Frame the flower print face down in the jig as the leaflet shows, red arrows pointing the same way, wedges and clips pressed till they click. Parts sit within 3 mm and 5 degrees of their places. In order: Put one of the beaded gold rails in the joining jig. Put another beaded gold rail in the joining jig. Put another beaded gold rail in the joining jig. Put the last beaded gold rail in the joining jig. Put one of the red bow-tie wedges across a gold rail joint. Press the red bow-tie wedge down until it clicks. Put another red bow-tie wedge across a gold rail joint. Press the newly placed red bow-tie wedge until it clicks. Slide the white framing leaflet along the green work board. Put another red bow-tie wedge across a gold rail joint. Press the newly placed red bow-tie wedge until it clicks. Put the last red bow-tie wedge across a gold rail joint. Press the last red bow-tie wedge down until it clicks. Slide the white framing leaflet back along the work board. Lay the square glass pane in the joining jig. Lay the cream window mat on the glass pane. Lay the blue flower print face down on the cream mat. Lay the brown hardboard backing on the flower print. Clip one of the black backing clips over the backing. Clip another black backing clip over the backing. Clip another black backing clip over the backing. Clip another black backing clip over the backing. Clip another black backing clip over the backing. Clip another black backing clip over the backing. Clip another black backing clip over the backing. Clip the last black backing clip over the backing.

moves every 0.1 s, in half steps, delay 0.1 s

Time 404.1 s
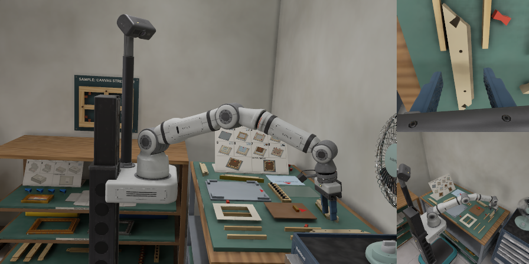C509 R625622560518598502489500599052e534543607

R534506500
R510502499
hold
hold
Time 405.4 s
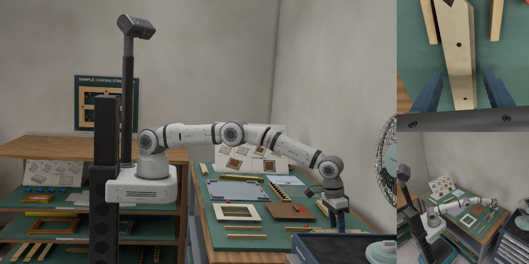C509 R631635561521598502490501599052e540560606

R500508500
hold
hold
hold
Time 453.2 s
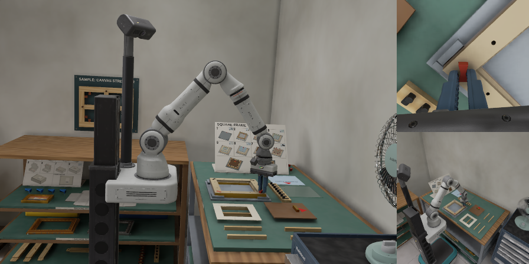C509 R580632653502600501419501558010e518502654

R500500500500500502507
hold
R500500500500500500500
R498498498500500498483
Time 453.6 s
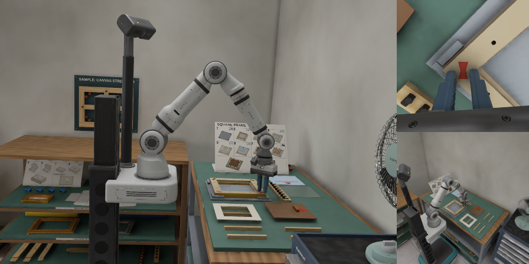C509 R580632653502600501419500558017e519502654

R494492496
R491486491500500500500
R492488494
hold
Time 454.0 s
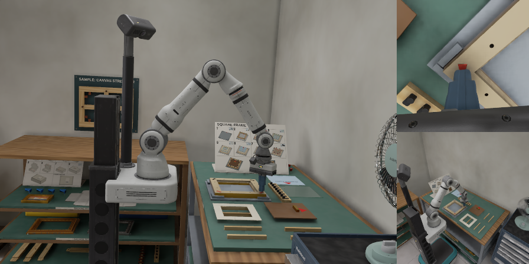C509 R579630652502600501419501558000e517501654

R500506500
R500512500
R500514500
R500512500
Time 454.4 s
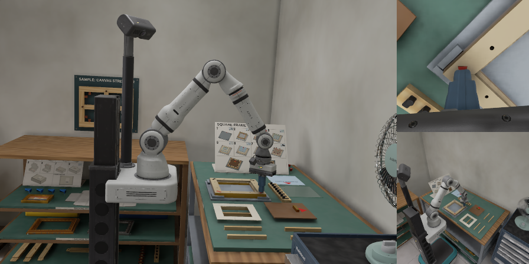C509 R579632652502600501419501558000e517501654

hold
hold
R500512500
R500520500
R500526500
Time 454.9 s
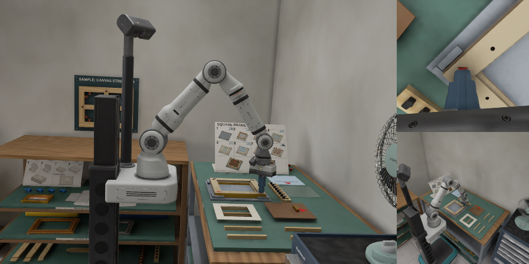C509 R579632652502600501419501558000e518502654

R500530500
R500530500
hold
hold
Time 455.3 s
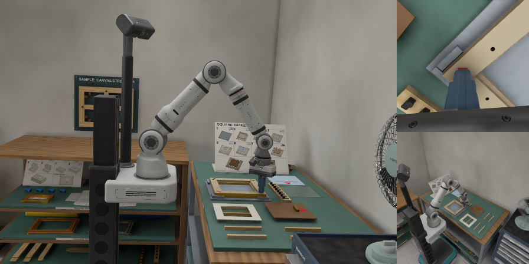C509 R578632652502600501419501558000e519502654

R500516500
R500500500
R500472500
R500442500
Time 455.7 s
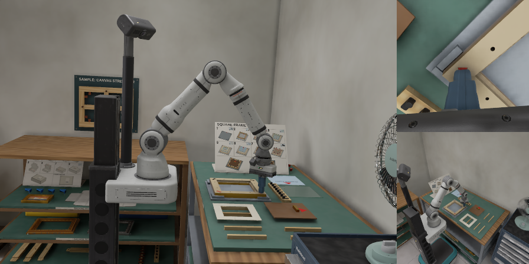C509 R579632652501600501419500558000e518502654

R500420500
R500418500
R500434500
R500454500
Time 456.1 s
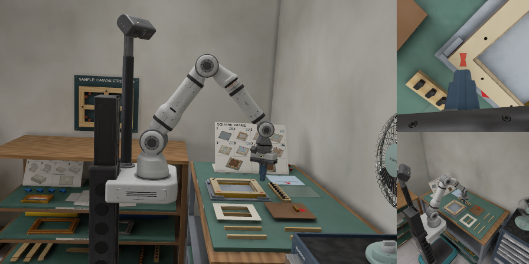C509 R579617652502600501419501558000e509496654

R500478500
hold
hold
hold
B497500496
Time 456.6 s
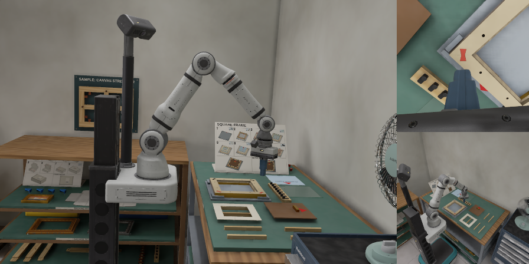C509 R578612652502600501419501558000e506494654

B490500488
R498498500 B483500476
R496496498 B476500464
B470500453
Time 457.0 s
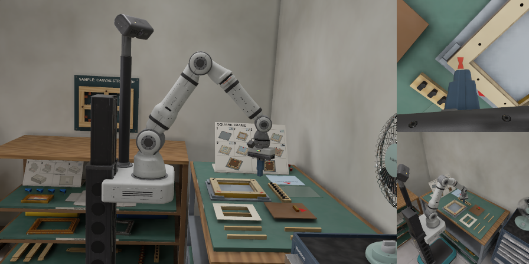C509 R573612649502600501420501560000e502494653

R500500498 B463501440
R498500498 B457501429
B452501418
R498500498 B447501407
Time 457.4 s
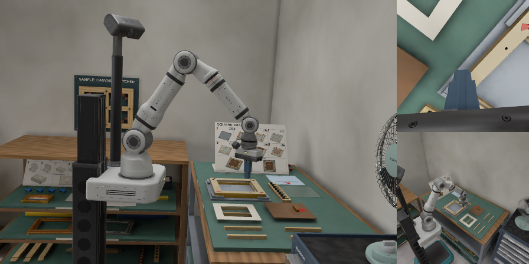C509 R556612635502600501427501568000e487494648

B444503395
B441504386
R498498500 B439504380
B437505374
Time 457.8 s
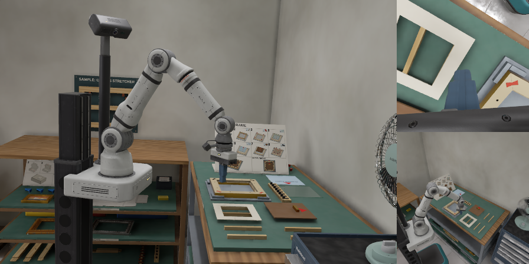C509 R527612616502600501440501580000e463494641

R498500500500502500500 B437506371
B438506372
B440506371
B441508375
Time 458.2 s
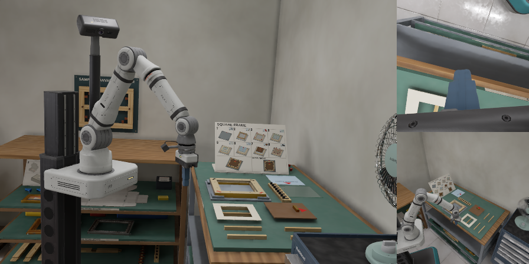C509 R489612598503600500461501592000e432494637

R502500502 B443508379
B447507387
B451508394
B455509403
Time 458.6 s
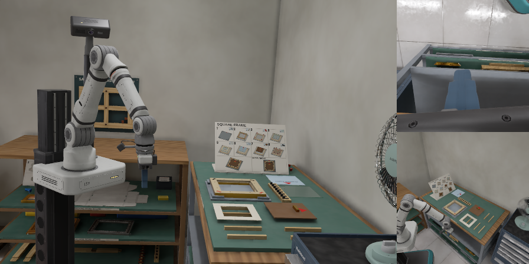C509 R451612586503600500482501598000e404494638

R502498506 B461507417
B467506430
R502502498 B472508444
R506496506 B480506461
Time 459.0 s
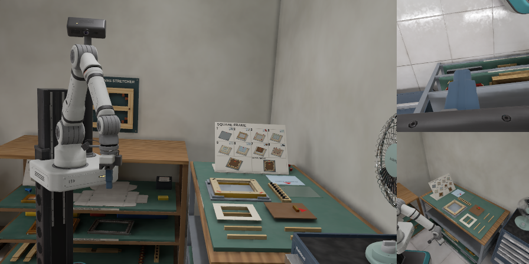C509 R422613582503600499500501600000e383494641

R504502498500498500500 B488505475
R502504498
R504500504 B498506498
B499506506
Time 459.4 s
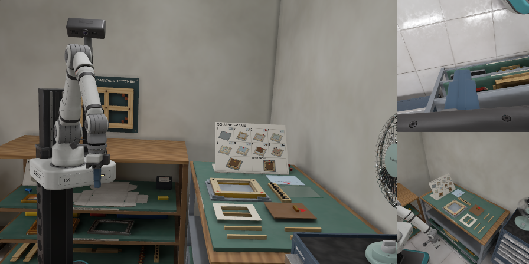C509 R414612582503600499504501600000e376494643

B500506515
B500506527
R502498502 B501506539
B501506551
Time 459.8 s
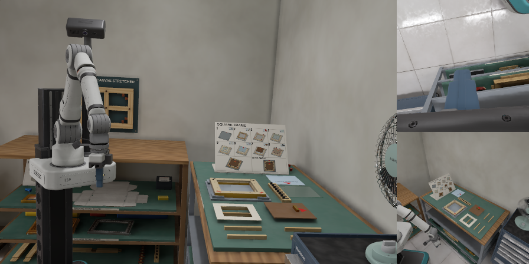C509 R416612584503600499502501600000e376494644

R502500502 B502507559
R502502500 B502507565
B502508573
B502509579
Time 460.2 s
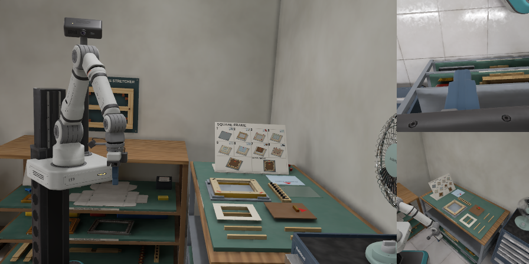C509 R429612594503600499489501599000e382494649

R502500500 B502510586
B503511593
B503513597
B502513602
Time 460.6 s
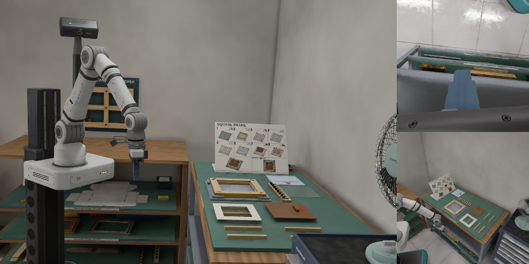C509 R447612611503600500471501596000e390494656

R498500500500498500500 B502515605
R500500502 B502518604
B502519607
B502521610
